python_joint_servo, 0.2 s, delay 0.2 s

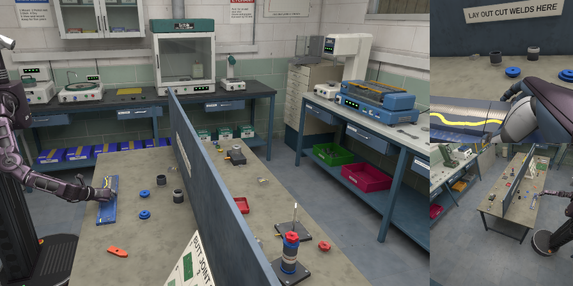R joints 13 50 -17 56 119 -46 -29, 486 -375 27, 14 69 -71, 98 -17 3, 40, tips 13 3 105, 13 73 105, 5 38 53, -9 36 47, -18 35 43. Torso joints 783. Base. Camera 660 -1660 812, 24 88 -40, 96 -27 -1
arm.servo_j([0.230, 0.871, -0.292, 0.971, 2.076, -0.798, -0.512])
arm.gripper.move(0.040)
arm.move_thumb(0.013, 0.003, 0.105)
arm.move_index(0.013, 0.073, 0.105)
arm.move_middle(0.005, 0.038, 0.053)
arm.move_ring(-0.009, 0.036, 0.047)
arm.move_little(-0.018, 0.035, 0.043)
torso.move(0.783)
base.move(0.000, 0.000, 0.000)

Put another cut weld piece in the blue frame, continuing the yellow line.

arm.servo_j([0.170, 0.929, -0.283, 1.109, 2.064, -0.729, -0.424])
arm.gripper.move(0.046)
arm.move_thumb(0.013, 0.000, 0.105)
arm.move_index(0.013, 0.079, 0.105)
arm.move_middle(0.005, 0.037, 0.061)
arm.move_ring(-0.009, 0.034, 0.053)
arm.move_little(-0.019, 0.034, 0.047)
